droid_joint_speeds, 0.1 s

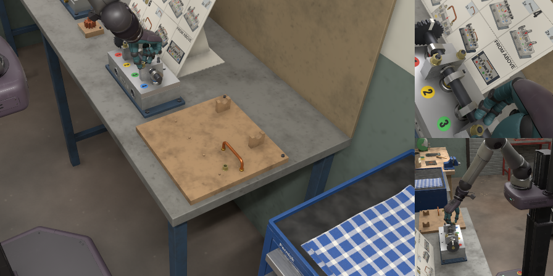R joints -35 51 -43 119 -60 -45 54, 504 55 119, 1 -2 -100, 88 47 0, 20, tips 15 29 125, 23 64 126, 6 64 125, -10 40 66, -21 39 60. Torso joints 852. Base. Camera -13 -1066 971, 41 60 -69, 84 -53 3

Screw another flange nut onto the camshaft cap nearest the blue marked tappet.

[0.29, 0.30, -0.05, -0.78, -1.24, -1.02, -0.81, 0.79, 0.000, 0.000, 0.000, 0.000, 0.000, 0.000, 0.000, 0.000, 0.000, 0.000, 0.000, 0.000, 0.000, 0.000, 0.000, 0.000, 0.000, 0.000, 0.00]
